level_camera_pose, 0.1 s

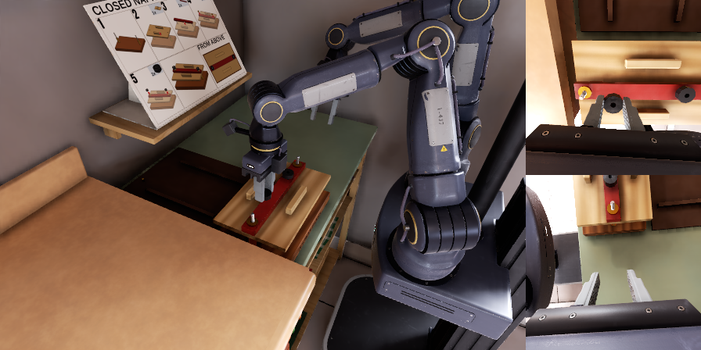R 181 493 918, -16 94 -30, -88 -1 47, 44. L 10 522 614, -1 100 0, 54 0 84, 29. Base. Camera 680, 1 61 79, 100 -1 0
R545623479484594470412499547044 L503630403499600500554500584029 B500500500

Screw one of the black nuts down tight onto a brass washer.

L500628399499600500545500590019
